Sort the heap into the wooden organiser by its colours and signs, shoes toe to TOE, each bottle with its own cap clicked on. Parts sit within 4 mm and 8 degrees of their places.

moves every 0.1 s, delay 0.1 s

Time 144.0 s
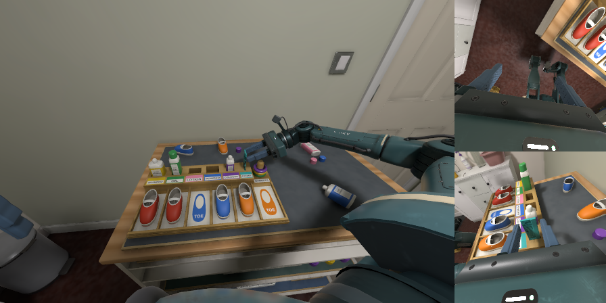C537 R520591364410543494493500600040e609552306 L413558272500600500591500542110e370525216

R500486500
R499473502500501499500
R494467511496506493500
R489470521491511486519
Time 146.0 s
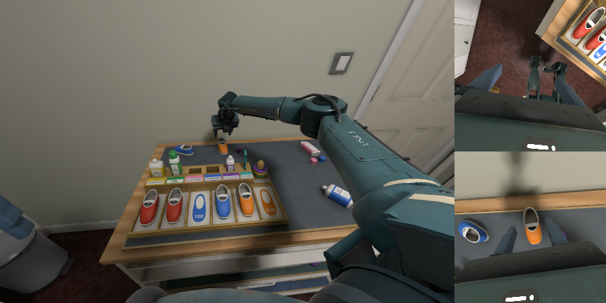C537 R497598414490586549597498524059e556540334 L413559272500600500591500542110e370525216

R500507500
hold
hold
R500501500
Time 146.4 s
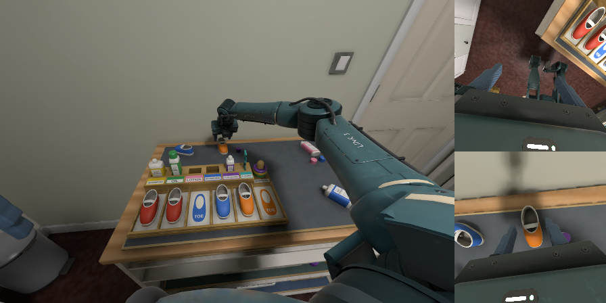C537 R497602415491586550597498522059e555541335 L413558272500600500591500542110e370525216

R500502500
R500507500
R500513500500501500500
R500518500
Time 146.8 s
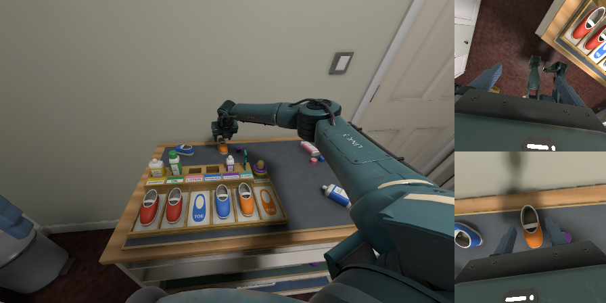C537 R497604415491586550597498522059e554542335 L413558272500600500591500542110e370525216

R500518500
R500516500
R500512500
R500507500
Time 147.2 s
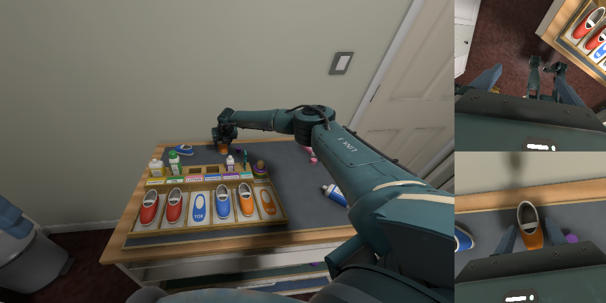C537 R497611414491586550598498521059e553545335 L413558272500600500591500542110e370525216

hold
hold
R500500500500500500493
hold
R500500500500500500493
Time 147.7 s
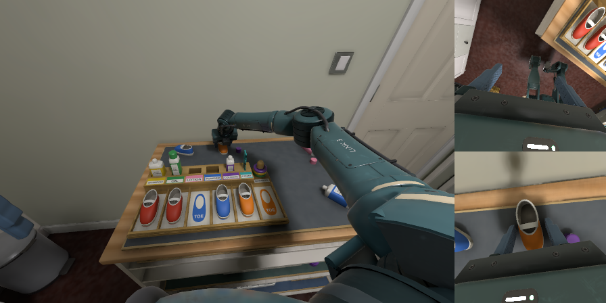C537 R497612415491586551598498522055e553546335 L413558272500600500591500542110e370525216

R500500500500500500493
R500500500500500500493
R500500500500500500493
hold
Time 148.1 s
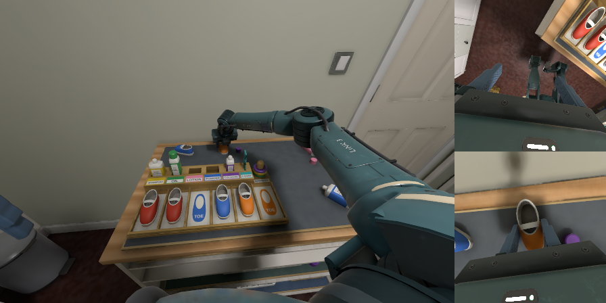C537 R497612415491586551598498521043e553546335 L413558272500600500591500542110e370525216

hold
R500500500500500500493
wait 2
R500492500
R500484500
R500479500
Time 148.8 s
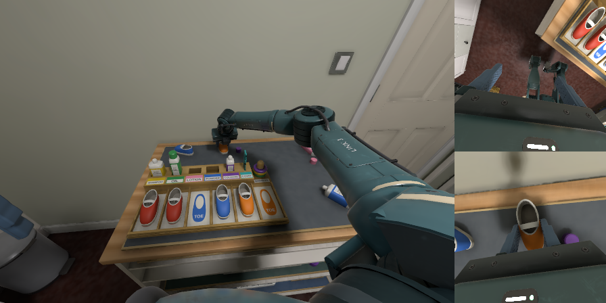C537 R497610415491586551598498521042e553545335 L413558272500600500591500542110e370525216

R500482500
R500487500
R500492500
R500496500
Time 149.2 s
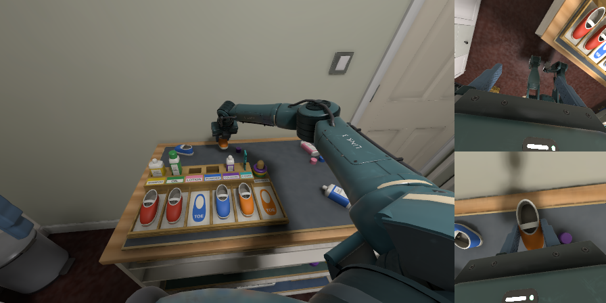C537 R497603415491586551598498521042e554542335 L413558272500600500591500542110e370525216

hold
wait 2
B499499501
B497496504
B494492508
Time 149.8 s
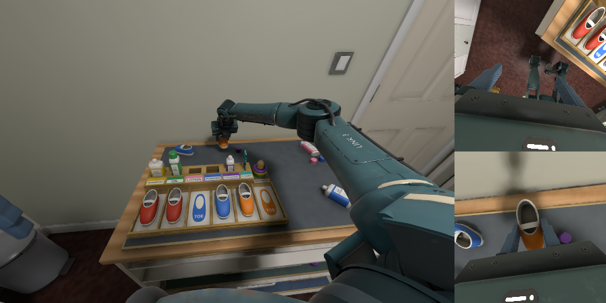C537 R497603415491586550598498521043e554542335 L413559272500600500591500542110e370525216

B491487513
B488483518
B486479522
B483475525
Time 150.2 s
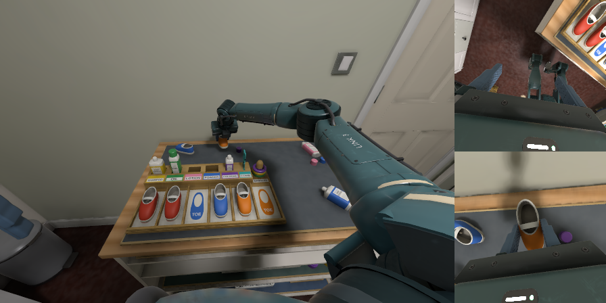C537 R497603415491586550598498521043e554542335 L413559272500600500591500542110e370525216

B481471529
B479468532
B478466535
B477465536
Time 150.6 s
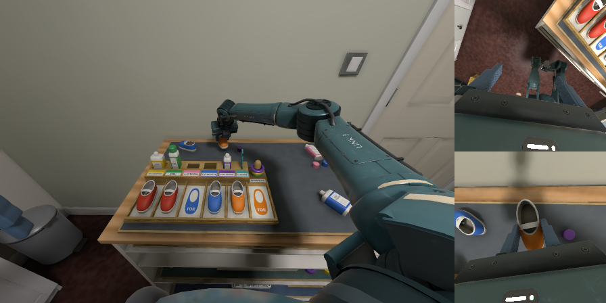C537 R497603415491586550598498521043e554542335 L413559272500600500591500542110e370525216

B475462539
B474461540
B474460540
B474460540
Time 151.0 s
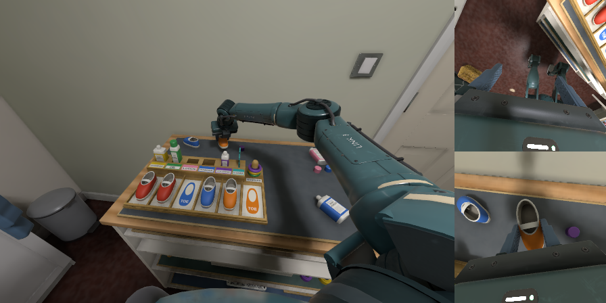C537 R497603415491586550598498521043e554542335 L413558272500600500591500542110e370525216

B475461540
B476462539
B476463537
B477465536
